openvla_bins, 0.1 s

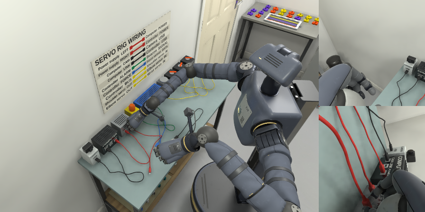R -171 128 1425, -48 35 80, -51 63 -58, 0, tips 18 37 124, 16 58 125, 7 45 63, -10 43 56, -22 42 50. L 13 172 922, -21 29 93, 92 -26 29, 9, tips 16 -30 124, 15 -64 125, 6 -43 74, -10 -40 66, -22 -39 59. Base. Camera 1172, 0 -68 -73

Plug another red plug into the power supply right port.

130 129 127 128 130 130 0 128 128 128 128 128 128 128 128 128 128 128 128 128 128 128 128 128 128 128 128 128 24 128 128 128 128 128 128 128 128 128 128 128 128 128 128 128 128 128 128
